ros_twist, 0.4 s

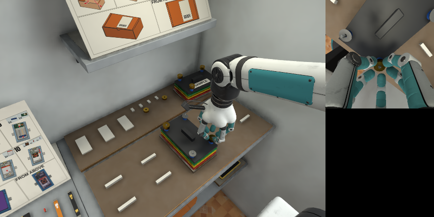R 410 -64 127, 0 -1 -100, -17 -99 1, 25, tips 0 -22 146, 21 -6 145, 16 12 145, -8 17 145, -20 -2 146. Base. Camera 186 309 648, 57 -42 -70, -60 -80 -1

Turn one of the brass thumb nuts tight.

twist: {linear: {x: 0.048, y: 0.025, z: 0.030}, angular: {x: 0.01, y: 0.01, z: 1.04}}
gripper: {position: 0.032}
thumb: {thumb_x: 0.000, thumb_y: 0.000, thumb_z: 0.000}
index: {index_x: 0.000, index_y: 0.000, index_z: 0.000}
middle: {middle_x: -0.005, middle_y: 0.009, middle_z: 0.002}
ring: {ring_x: -0.011, ring_y: 0.004, ring_z: 0.004}
little: {little_x: -0.004, little_y: -0.008, little_z: 0.001}
cmd_vel: {linear: {x: 0.000, y: 0.000}, angular: {z: 0.000}}
